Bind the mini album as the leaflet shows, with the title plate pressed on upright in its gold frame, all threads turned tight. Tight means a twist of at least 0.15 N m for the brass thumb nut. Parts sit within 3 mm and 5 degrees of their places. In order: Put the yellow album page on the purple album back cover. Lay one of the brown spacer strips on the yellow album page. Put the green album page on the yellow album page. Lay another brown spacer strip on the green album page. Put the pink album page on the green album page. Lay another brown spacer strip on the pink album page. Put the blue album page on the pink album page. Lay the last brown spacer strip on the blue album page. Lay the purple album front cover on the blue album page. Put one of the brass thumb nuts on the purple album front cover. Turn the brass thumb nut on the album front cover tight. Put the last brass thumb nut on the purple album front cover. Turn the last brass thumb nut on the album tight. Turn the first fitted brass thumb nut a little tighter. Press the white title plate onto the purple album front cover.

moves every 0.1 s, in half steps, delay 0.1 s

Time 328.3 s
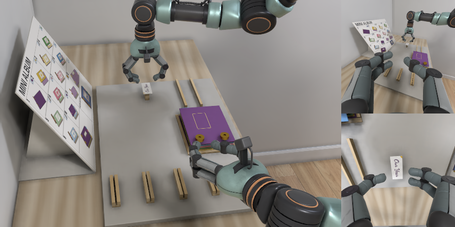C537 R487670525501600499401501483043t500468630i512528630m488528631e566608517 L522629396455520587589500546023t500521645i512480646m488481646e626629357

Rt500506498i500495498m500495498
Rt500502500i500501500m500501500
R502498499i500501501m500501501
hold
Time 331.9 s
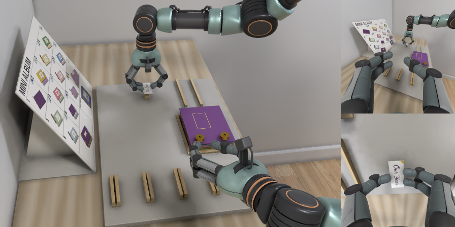C537 R487678524500600500401500483022t500478629i512517630m488517630e566609515 L522629396455520587589500546023t500521645i512480646m488481646e626629357

R502484499
R504474498
R514464489t500506498i500495498m500495498
R533456471
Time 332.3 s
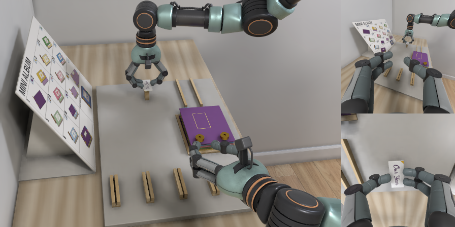C537 R487674524500600500401500483022t500478629i512517631m488517631e566609516 L522629396455520587589500546023t500521645i512480646m488481646e626629357

R555458449
R578470431500502500500
R590484419
R592492415
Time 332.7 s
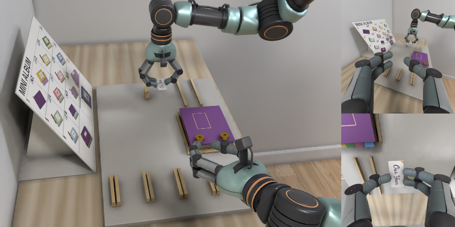C537 R501667512499600500401499484022t500478630i512516631m488516631e578614519 L522629396455520587589500545023t500521645i512480646m488481646e626629357

R592500415499502498500
R592508415
R586518421
R572530434
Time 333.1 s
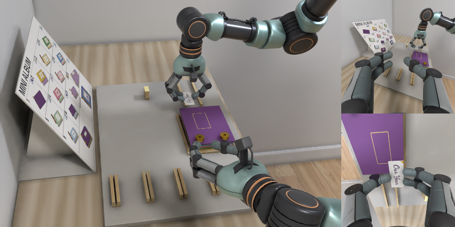C537 R520668493499600500401499484022t500478630i512516631m488516631e594621515 L522629396455520587589500546023t500521645i512480646m488481646e626629357

R549538454
R523540478
R508532494
R503514501
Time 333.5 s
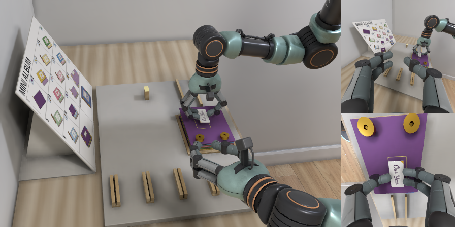C537 R529676485500600500401500484022t500478630i512516631m488516631e605627504 L522629395455520587589500546023t500521645i512480646m488481646e626629357

hold
R502498499
hold
hold
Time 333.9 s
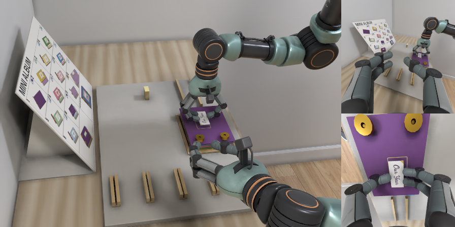C537 R529677485500600500401500484022t500478630i512516631m488516631e606627504 L522629395455520587589500546023t500521645i512480646m488481646e626629357

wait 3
Rt500507496
R501500502
R499504503496500497500
R496508502495498498500
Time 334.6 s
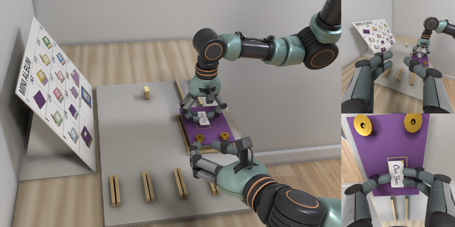C537 R529677485500600500401500484022t500478630i512517631m488517631e606627504 L522629395455520587589500546023t500521645i512480646m488481646e626629357

R496508502
R501506502
R503502501499500498500
hold
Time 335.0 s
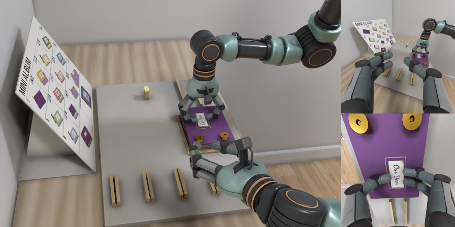C537 R528679485501600497401501484022t500478630i512517631m488517631e605626505 L522629396455520587589500546023t500521645i512480646m488481646e626629357

R503500501500500500500
hold
Rt500504498i500497499m500497499
Rt500501500i500499500m500499500
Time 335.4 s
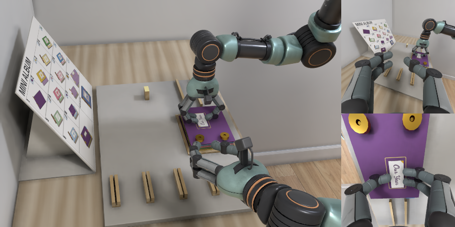C537 R528679485501600497401501484022t500478630i512517631m488517630e605626505 L522629395455520587589500546023t500521645i512480646m488481646e626629357

Rt500498500i500501500m500501500
Rt500497500i500503500m500503500
Rt500495500i500505500m500505500
Rt500497500
R502498499m500504500
Rt500499500
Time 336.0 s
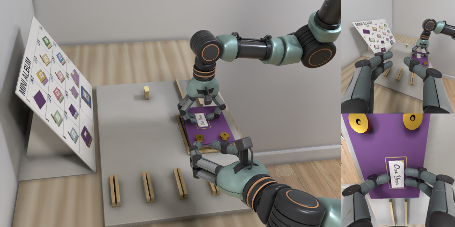C537 R528679485501600497401501484030t500474630i512521631m488521630e605626505 L522629395455520587589500546023t500521645i512480646m488481646e626629357

hold
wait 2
R502494499m500500501
R504490500501500502500
R507488501504500503500t500501500i500502500
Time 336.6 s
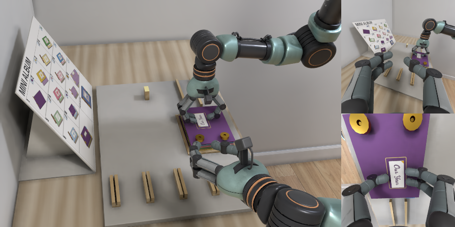C537 R528678485501600497401501484032t500473629i512522631m488522631e605626505 L522629395455520587589500546023t500521645i512480646m488481646e626629357

R507492501505500502500t500502500
R504496498i500501500m500501500
hold
Rt500501500
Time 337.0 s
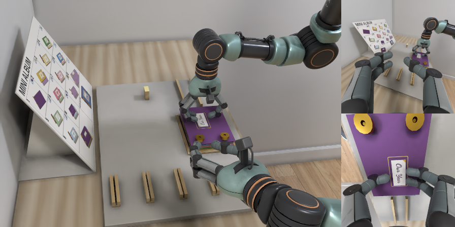C537 R529677485500600500401500484031t500475629i512523631m488523631e606627504 L522629395455520587589500546023t500521645i512480646m488481646e626629357

hold
Rt500505500i500495500m500495500
hold
Ri500495500m500495500
Rt500503500i500495500m500494500
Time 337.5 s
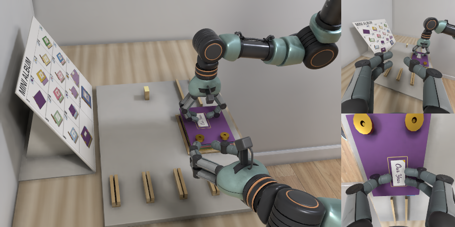C537 R529677485500600500401500484023t500479629i512519631m488519631e606627504 L522629395455520587589500546023t500521645i512480646m488481646e626629357

Ri500495500m500495500
Rt500503500i500495500m500494500
Rt500503500i500495500m500494500
Rt500504500i500495500
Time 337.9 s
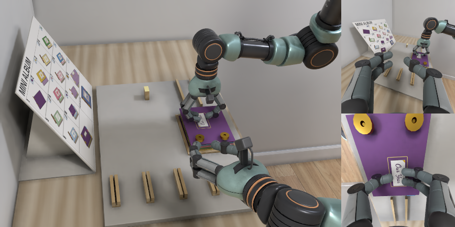C537 R529677485500600500401500484015t500482630i512514631m488514631e606627504 L522629395455520587589500546023t500521645i512480646m488481646e626629357

Rt500504500
Rt500504500
Rt500500499m500499499
Rt500502498i500498498m500498498
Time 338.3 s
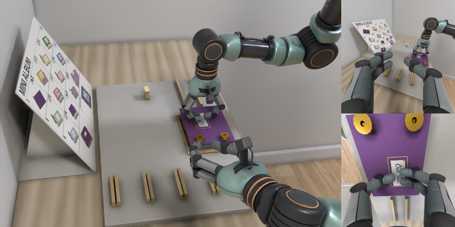C537 R529677485500600500401500484006t500487630i512510631m488510631e606627504 L522629395455520587589500546023t500521645i512480646m488481646e626629357

Rt500500499i500500499m500500499
R502500499t500503499i500498499m500498499
R502504499t500504499i500498499m500497499
R502508499i500497499
R502512499t500500501i500502501m500502501
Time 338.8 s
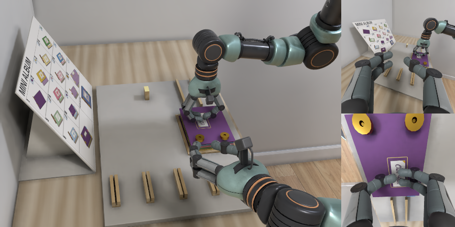C537 R529678485500600500401500484001t500489628i512508629m488508629e606627504 L522629395455520587589500546023t500521645i512480646m488481646e626629357

R502516499
R503522501t500498502
R503530501t500498503i500504503m500505503
R503536501t500498504i500505504m500505504
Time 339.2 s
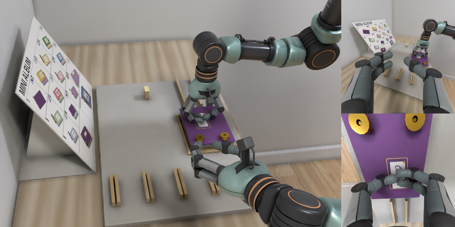C537 R529679485499600500401499483000t500490626i512507627m488507627e606627503 L523628395455520587589500546023t500521645i512480646m488481646e626629357

R503540501t500498503i500503503m500503503
R503540501t500500503i500501503m500501503
R503540501t500502502i500499502m500499502
Rt500505501i500498502m500498502
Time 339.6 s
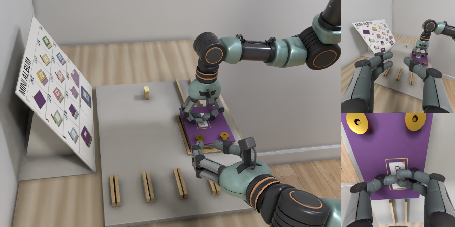C537 R528680485498600500401498483000t500490624i512506626m488506626e606627503 L523628395455520587589500546023t500521645i512480646m488481646e626629357

hold
Rt500501503
Rt500499504i500502505m500502505
Rt500498504m500503505
Rt500498505i500503505
Rt500497505
hold
R512532501m500504505
R512528501
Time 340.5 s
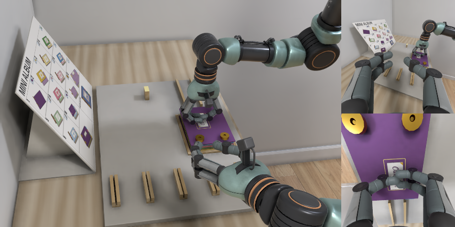C537 R528680485498600500401498483000t500494622i512504624m488503624e605627503 L523628395455520587589500546023t500521645i512480646m488481646e626629357

R510520502i500504505
R510508502
R510494502m500504505
R508484503t500497504i500503504
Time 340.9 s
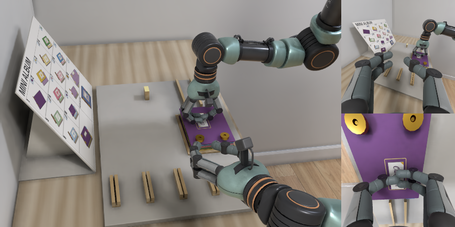C537 R528679485500600500401500483000t500494625i512505626m488505626e605627503 L522629395455520587589500546023t500521645i512480646m488481646e626629357

R505478502m500502503
R504478500t500497502i500503502m500503502
R504486498m500503502
R502494499
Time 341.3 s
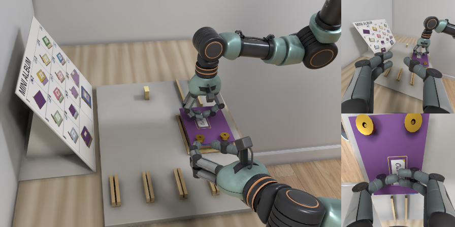C537 R529676485500600500401500484001t500490628i512508629m488508630e606627504 L522629395455520587589500546023t500521645i512480646m488481646e626629357

Rt500499501i500501501
hold
hold
R502492499t500492500i500508500m500508500 Lt500509500i500491500m500491500
R502484499t500484501i500516500m500516500 Lt500517500i500483500m500483500
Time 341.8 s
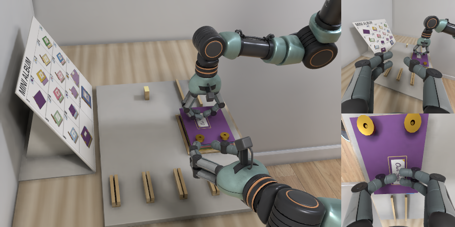C537 R529675485500600500401500484004t500489629i512510631m488510631e605627504 L522629395455520587589500546023t500521645i512480646m488481646e626629357

R501476502t500478502i500523503m500523503 Lt500524500i500476500m500475500
R501470502t500480508i500527514m500527514 Lt500527500i500473500m500472500
R504462505t500475514i500524514m500524514 Lt500525500i500472500m500472500
R506458508t500474513i500528511m500528511 Lt500528500i500471500m500476500
